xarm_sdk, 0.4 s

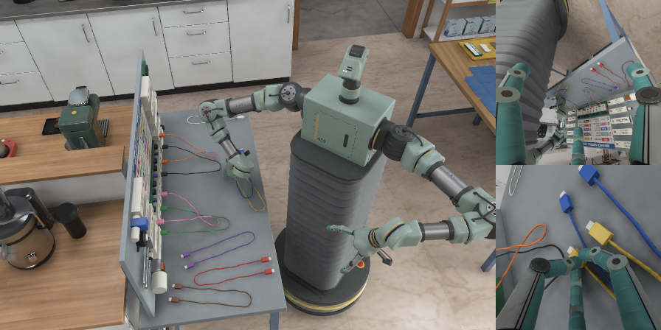R 170 -473 16, -30 -64 -71, 30 64 -71, 5, tips 0 -3 140, 14 1 145, -14 3 146. L 383 231 285, -2 -53 -85, 88 39 -27, 142, tips 0 82 147, 71 -41 147, -71 -41 147. Base. Camera 1120 437 1491, -51 -43 -74, -61 79 -4
right.set_servo_cartesian([170.0, -473.4, 15.6, -135.0, -0.1, 155.0])
right.set_gripper_position(28)
right.move_thumb(0.0, -3.1, 140.5)
right.move_index(13.9, 0.8, 145.1)
right.move_middle(-13.6, 2.8, 145.7)
left.set_servo_cartesian([382.9, 231.2, 285.5, -162.4, 27.2, 122.2])
left.set_gripper_position(850)
left.move_thumb(0.0, 82.0, 146.6)
left.move_index(71.1, -41.0, 146.5)
left.move_middle(-71.1, -41.0, 146.5)
base.move(0.0, 0.0, 0.0)

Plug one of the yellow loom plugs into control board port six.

right.set_servo_cartesian([169.2, -484.6, 49.7, -135.6, -0.3, 155.0])
right.set_gripper_position(98)
right.move_thumb(0.0, 8.6, 132.9)
right.move_index(-17.1, -10.2, 123.1)
right.move_middle(17.4, -10.2, 122.1)
left.set_servo_cartesian([383.1, 230.3, 285.6, -162.4, 27.2, 122.2])
base.move(0.1, 0.0, 0.0)
